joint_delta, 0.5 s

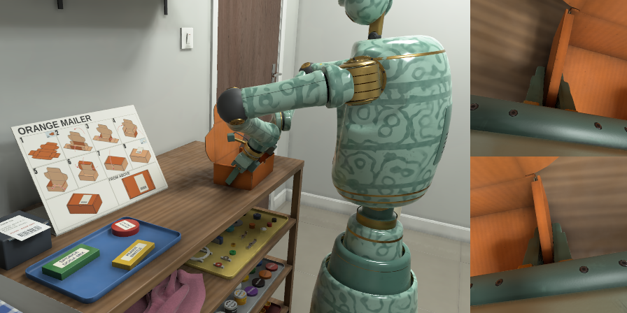R joints 90 26 -121 109 56 -77 124, 492 -110 25, 52 1 -85, 6 -100 3, 13. L joints 87 27 -117 113 56 -86 134, 474 111 27, 54 3 -84, 5 -100 0, 14. Torso joints 307. Base. Camera -98 1323 535, 40 -87 -30, -90 -43 3

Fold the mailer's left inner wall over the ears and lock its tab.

R491499497494480500508500 L480492496474478508501500 B500500500
